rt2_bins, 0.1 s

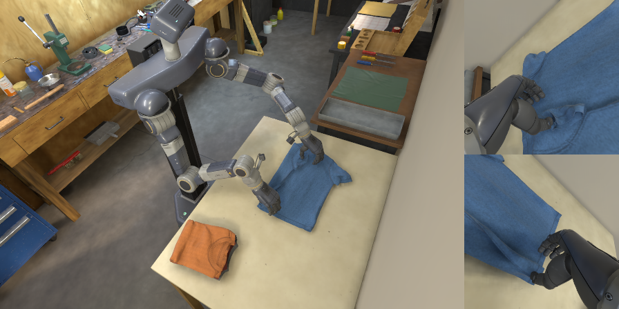R 531 -176 832, -11 0 -99, 99 0 -11, 42, tips 15 18 125, 21 75 125, 4 76 125, -13 76 121, -28 78 109. L 593 128 831, -12 0 -99, -99 0 12, 42, tips 15 -18 125, 21 -76 125, 4 -75 125, -13 -76 122, -27 -78 109. Base. Camera 811 -729 1859, -41 53 -75, 85 51 -10

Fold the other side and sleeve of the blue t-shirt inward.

0 129 128 128 128 122 128 144 128 128 128 128 128 128 128 128 128 128 128 128 128 128 128 129 128 128 128 123 128 142 128 128 128 128 128 128 128 128 128 128 128 128 128 128 128 128 128 128
